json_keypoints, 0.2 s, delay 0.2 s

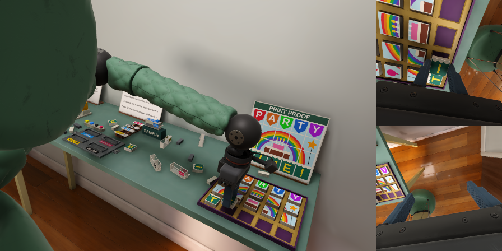R 697 -508 293, 0 0 -100, 0 -100 0, 110. L 590 -61 45, -1 0 -100, -100 1 1, 35. Base. Camera 56 -213 511, 79 45 -42, 52 -85 7
{"right": {"points": [697.3, -508.5, 413.3, 697.1, -443.2, 293.5, 697.1, -573.2, 293.1]}, "left": {"points": [590.7, -61.5, 165.2, 562.0, -60.6, 45.5, 617.4, -61.1, 45.0]}, "base": [0.0, 0.0, 0.000]}

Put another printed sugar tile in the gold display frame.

{"right": {"points": [697.1, -507.7, 413.8, 696.9, -442.3, 294.1, 696.9, -572.3, 293.6]}, "left": {"points": [589.6, -62.0, 164.6, 572.1, -81.5, 44.7, 606.1, -42.9, 44.5]}}
